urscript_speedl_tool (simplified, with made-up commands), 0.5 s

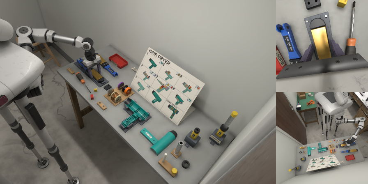R -230 984 1018, 16 97 -16, -72 0 -69, 58. Base. Camera 1021, 5 75 66, 100 -7 0

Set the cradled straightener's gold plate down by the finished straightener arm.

speedl(in_tool([0.000, 0.000, 0.000, 0.00, 0.00, 0.00]), a=5)
rq_move(165)
set_base([0.000, 0.000, 0.000])
